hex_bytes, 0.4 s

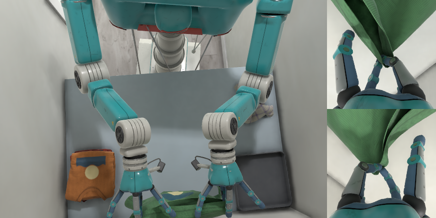R -60 687 -181, 6 21 -98, 2 -98 -21, 0, tips 0 -8 120, 84 0 118, 0 4 117, -75 0 122. L 161 686 -165, 11 21 -97, -1 98 21, 0, tips 0 3 124, 76 0 121, 0 -3 127, -85 0 118. Base. Camera 1932, 0 99 13, 100 0 0

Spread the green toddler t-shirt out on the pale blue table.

800800800800800800FFC800800800800800800800800800800800800800800800800800800FED800800800800800800800800800800800800800800800
